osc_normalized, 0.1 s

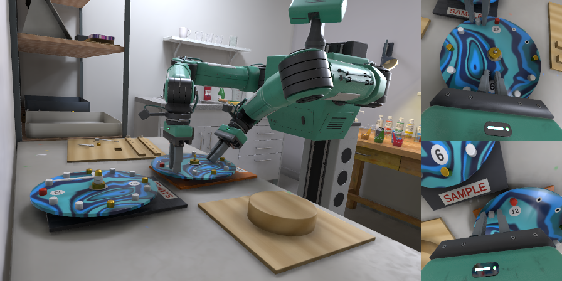R 634 74 54, 0 1 -100, -8 -100 -1, 25. L 478 16 52, 68 0 -73, 0 -100 0, 13. Base. Camera 962 800 292, -51 -84 -19, -86 50 8

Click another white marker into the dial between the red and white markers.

[-0.001, 0.003, 0.006, 0.000, 0.000, 0.000, 0.55, 0.000, 0.000, 0.000, 0.000, 0.000, 0.000, 0.77, 0.000, 0.000, 0.000]
